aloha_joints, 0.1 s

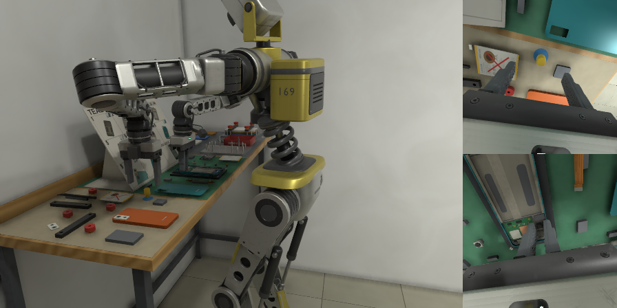R joints 66 16 -90 103 -115 86 -105, 353 11 28, 2 5 -100, -21 98 5, 14. L joints 92 68 -115 130 -104 72 -14, 313 256 64, 0 0 -100, -98 -21 0, 80. Torso joints 434. Base. Camera -411 991 410, 48 -84 -27, -87 -49 -3
[1.613, 1.195, -2.005, 2.273, -1.817, 1.264, -0.247, 0.73, 1.150, 0.284, -1.563, 1.804, -2.006, 1.504, -1.831, 0.13, 0.434, 0.000, 0.000, 0.000]

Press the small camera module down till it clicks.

[1.613, 1.195, -2.005, 2.274, -1.817, 1.264, -0.247, 0.73, 1.156, 0.277, -1.562, 1.798, -1.994, 1.518, -1.829, 0.13, 0.434, 0.000, 0.000, 0.000]
